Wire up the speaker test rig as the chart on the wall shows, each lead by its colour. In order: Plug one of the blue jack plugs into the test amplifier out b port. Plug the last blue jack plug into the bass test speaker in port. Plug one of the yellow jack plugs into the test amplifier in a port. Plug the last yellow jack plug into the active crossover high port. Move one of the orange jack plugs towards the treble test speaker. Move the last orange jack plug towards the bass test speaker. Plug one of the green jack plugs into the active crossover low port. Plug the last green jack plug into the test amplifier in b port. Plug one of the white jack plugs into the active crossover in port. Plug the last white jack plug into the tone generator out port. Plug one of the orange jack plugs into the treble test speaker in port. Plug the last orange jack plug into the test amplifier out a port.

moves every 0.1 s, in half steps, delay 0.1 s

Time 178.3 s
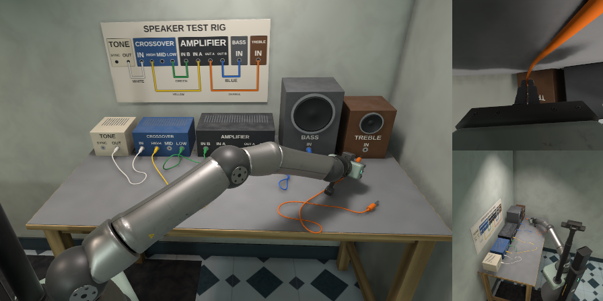C529 R610647484563536569426500568003e498598401

R509498513501500498500
hold
hold
hold
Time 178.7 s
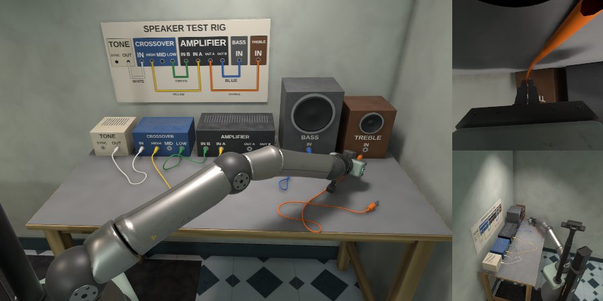C529 R611647486563536569426500568003e499601402

hold
hold
R501500498
hold
hold
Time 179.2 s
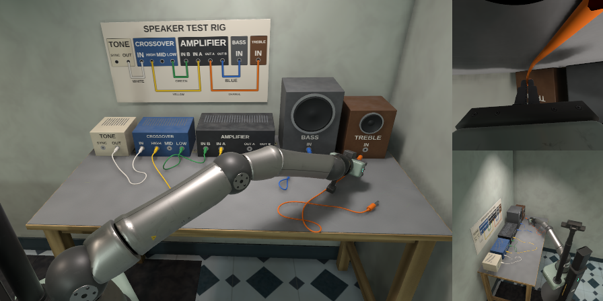C529 R611647485563536569426500568003e499601402

hold
hold
R503500502503498499500
R508500503505494496500
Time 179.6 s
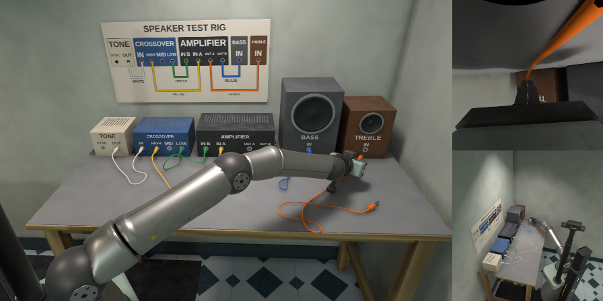C529 R612647486563535569426500567003e499601402

R512498503510492492500
R516496505512490489500
R515498502511490490500
R509500501508494495500
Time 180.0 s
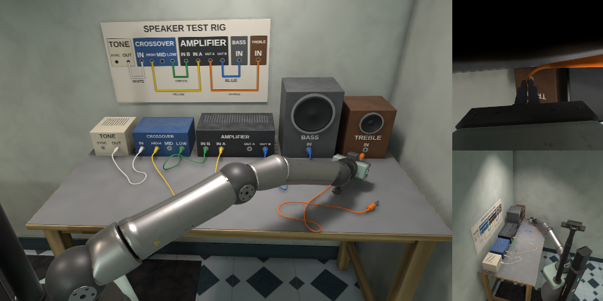C529 R614647486560526576422500562003e503609399

R504498500504498498500
R502500501501498498500
hold
hold
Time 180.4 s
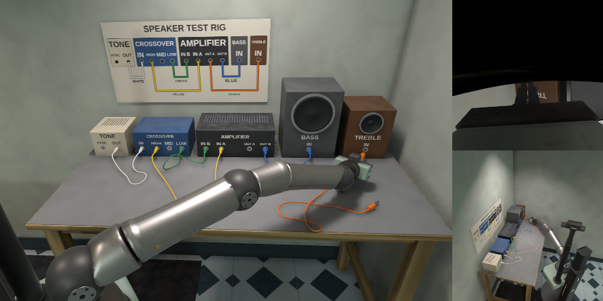C529 R615647486559524577421500561003e503611399

hold
hold
hold
R504498505
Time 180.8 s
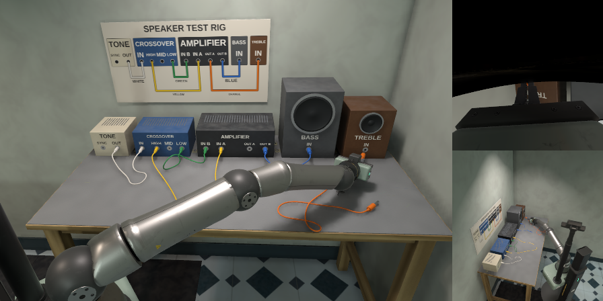C529 R615647486559524577421500561003e503611399

R509498508
R508500510
R506500509
R505500508
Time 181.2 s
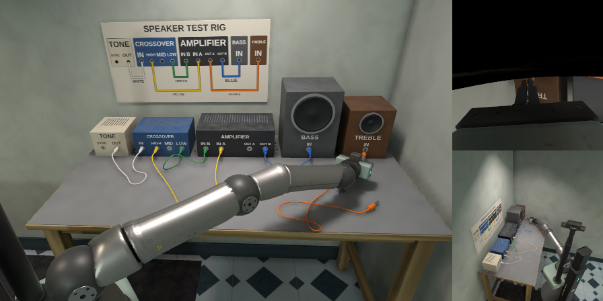C529 R617646488559524577421500561003e504617400

R503500507
hold
R501500503
hold
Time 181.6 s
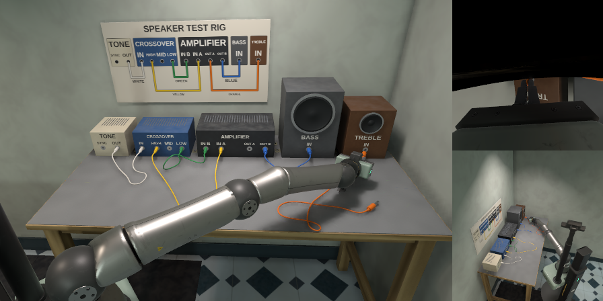C529 R617646489559524577421500561003e504619401

hold
hold
R506500502501508498500
R512498500505516496500
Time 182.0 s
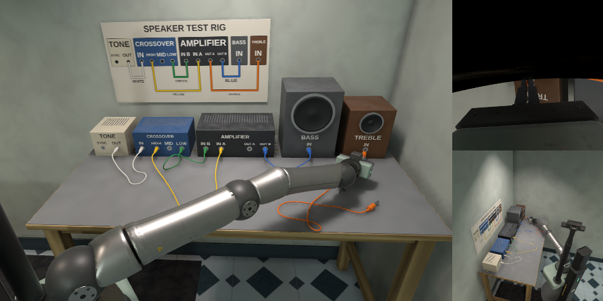C529 R618647489561523576422500563003e504619401

R513498501505518496500
R513498501505516496500
R512500503505516496500
R512498503503518495500
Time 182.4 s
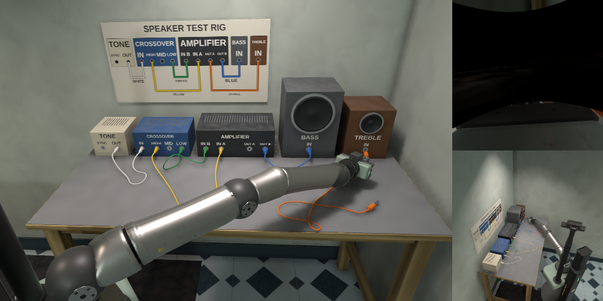C529 R621646488571519568431500573003e503620402

R512498503503518495500
R511500505503516495500
R506502506
R497502508
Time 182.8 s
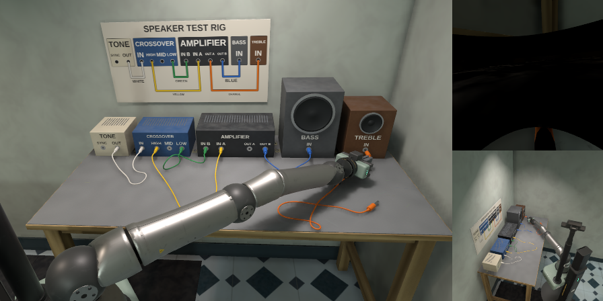C529 R623646489579516560439500579003e502627405

R496500507
R495500508
R495500508
R495500508
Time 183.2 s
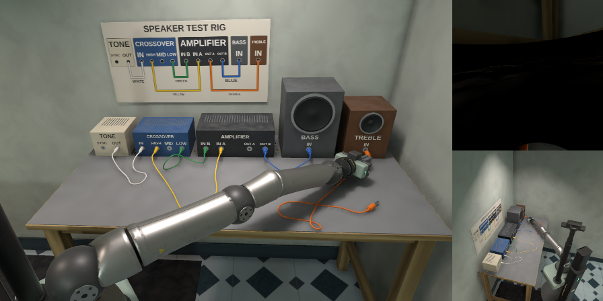C529 R623646490579516560440500580003e501627406

hold
R496500507
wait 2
R495500508
hold
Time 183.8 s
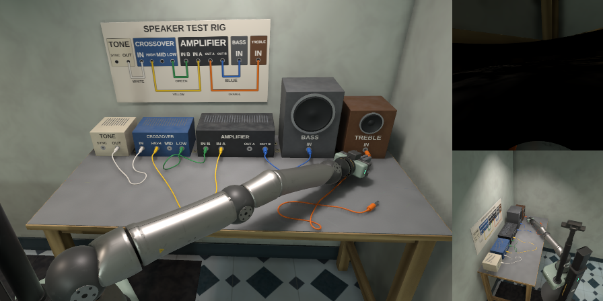C529 R623646490579516559440500580003e501627406

R495500508
R495500508
hold
hold
R494500510
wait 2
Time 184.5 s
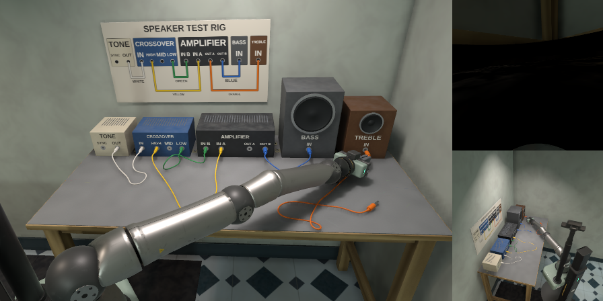C529 R622646491579516559440500580003e501628406

hold
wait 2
R498500503
hold
R499500502
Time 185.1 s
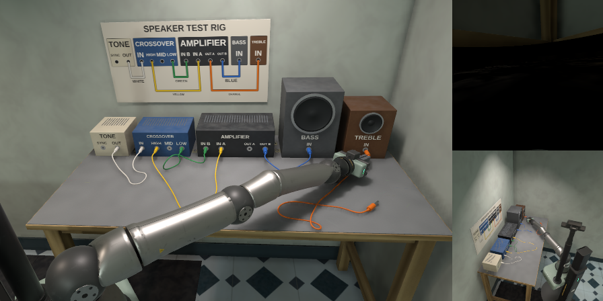C529 R622647491579515559440500580003e501628406

R500500500500498500537
hold
hold
hold
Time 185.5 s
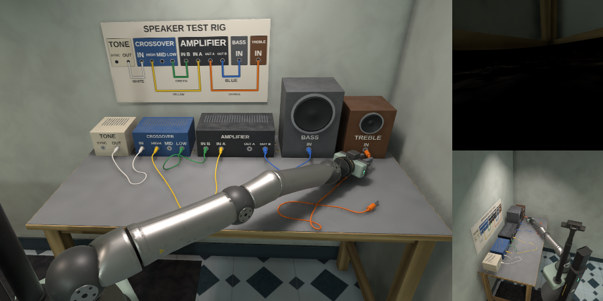C529 R622647491578515560439500579040e501628406

R501498498
R501492498
R498484499
R498472499
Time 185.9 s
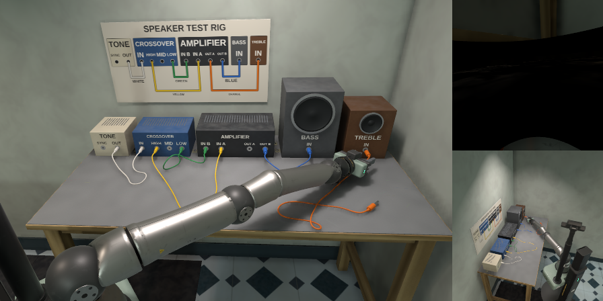C529 R622645491578515560439500579040e501626406

R494462494
R488462478498500503500
R481464455497500505500
R474478426496500507500
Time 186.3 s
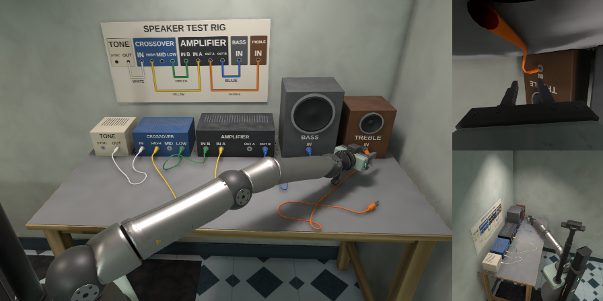C529 R620638487578517560439500579040e498606406

R461492409495498508483
R453500394492498509500
R452504386492498509500
R450510385491496511500
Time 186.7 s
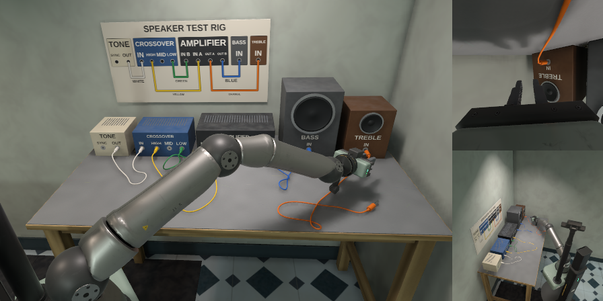C529 R612635466577523560438500579023e490580399

R448518384491496511500
R448526384491496511500
R452534386492496512500
R457538399494496510500
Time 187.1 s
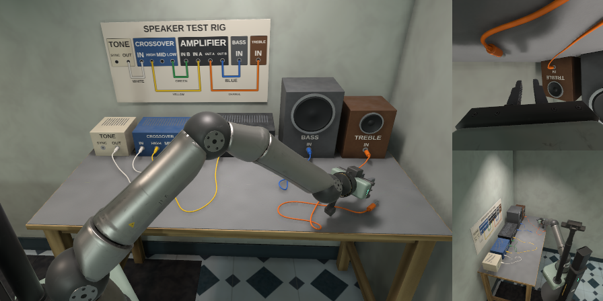C529 R601639440573532560437500578023e486566387

R465538418493498507500
R475530446494498506500
R484520466
R493510486
